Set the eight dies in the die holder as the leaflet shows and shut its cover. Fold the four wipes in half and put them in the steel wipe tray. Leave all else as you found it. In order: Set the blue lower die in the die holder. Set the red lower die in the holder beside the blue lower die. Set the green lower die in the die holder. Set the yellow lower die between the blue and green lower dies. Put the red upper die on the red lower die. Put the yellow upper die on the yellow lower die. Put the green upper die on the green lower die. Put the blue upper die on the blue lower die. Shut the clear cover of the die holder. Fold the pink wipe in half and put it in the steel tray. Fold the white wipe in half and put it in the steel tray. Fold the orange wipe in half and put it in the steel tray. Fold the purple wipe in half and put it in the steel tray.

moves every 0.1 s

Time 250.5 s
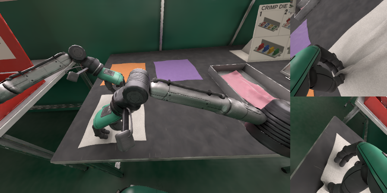C546 R466582283500600500400500498044t515515625i524575626m506573625r490541566l479539559e570554273 L461581332500600500400500498000t516457622i523443624m506443624r490459562l479460557e385542271 E512528

Ri500499500m500495500 Lr500500497l501500498
Rm500495500 Lr500500497l501499498
Rm500495500 Ll501499498
Rm500495500 Lr500499497l500500498
Rm500494500 Lm499507498l500500498
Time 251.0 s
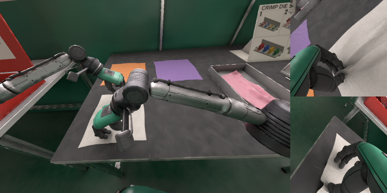C546 R466582283500600500400500498042t515514624i524575626m506568626r490541566l479539559e570554273 L461581332500600500400500498000t517456622i524443624m506443623r490459559l479460554e385542271 E512528

Rm500497500 Lr500499497l500500498
Rt500509499i499495499m500496498 Li498509497l500499498
Rt501518497i499492498m500492497r500500497l500500498 Lm500506497r499499498
Rt502525495i499488497m500489495l501500497 Lt501487494
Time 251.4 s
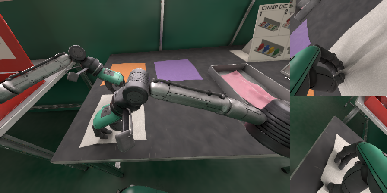C546 R466582283500600501400500498038t515516624i524574625m506564624r490541565l479539559e570554273 L461581332500600500400500498000t517456622i523443624m505445624r490458556l479459551e385542271 E512528

Rt502524495i499488498m500492497 Lr499499499l500499499
Rt502521496i499491499m499494499r500500497l501501497
Rt501514497i499494500m499496500 Lr500499500
Rt500507499i499494500m500495500r500500497l500500498
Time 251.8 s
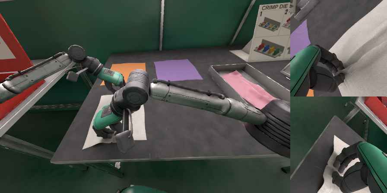C546 R466582283500600500400500498004t517540620i523562623m506555622r491541561l479540555e570554273 L461581331500600500400500498000t517456622i523443625m506445624r490457556l478458551e385542271 E512528

Rt500505499i500494499m500494499r499500497l500500498
Rt500505499i500493499m500494499l500500498
Rt500505498i500492498m500494498r500501497l500501498
R502504500t500506498i499491498m500493498r500501498l500501498
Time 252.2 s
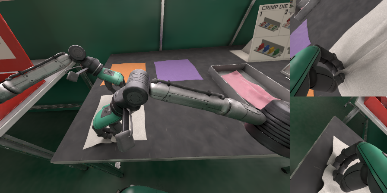C546 R466582283500600500400500498000t517542620i523559624m506552623r490541558l479540553e570554273 L461581331500600500400500498000t517456622i523443625m506445624r490457556l478458551e385542271 E512528

Rt500507498i499492498m500493498
Rr500501499l500501499
Rt500509497i499494498m499492497l500501499
R502504500499500499500i499493498m499491497r500501499
R500503500499500495500r499501499
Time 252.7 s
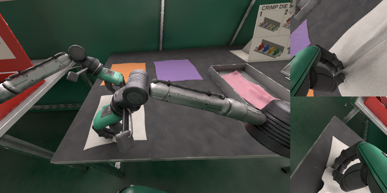C546 R466582283500600500400500498000t517542621i523555624m506551623r490542556l478541551e570554273 L461581332500600500400500498000t517456622i523443624m506445624r490457556l478458551e385542271 E512528

R497502500500500490500t500510497
R496502499500500486500i499493498m499491497
R497502499500500485500t500511496
R497502499500500485500t500512496i499493498m498491496
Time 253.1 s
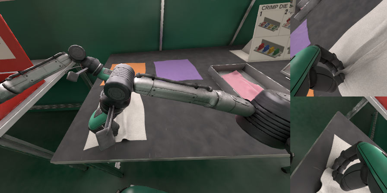C546 R465582283516599501401516498000t517541622i523554624m507549624r490543556l478542551e562548276 L461581331500600500400500498000t517456622i523443624m506445624r490457556l478458551e385542271 E512528

R498502499500500485500t500513495i499492497m498491495e477476507
R499502499500500489500
Rt501514495m499491496
hold
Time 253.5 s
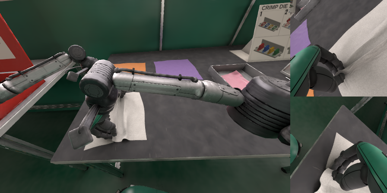C546 R465582283530595501405530498000t517541622i524553624m506548624r490543556l478542551e555542278 L461581331500600500400500498000t517456622i523443624m506445624r490457556l478458551e385542271 E512528

hold
hold
hold
R502502499t500513495i498493498m502495497
R503501499t499503498i499501500m503504500r500499502l500499501
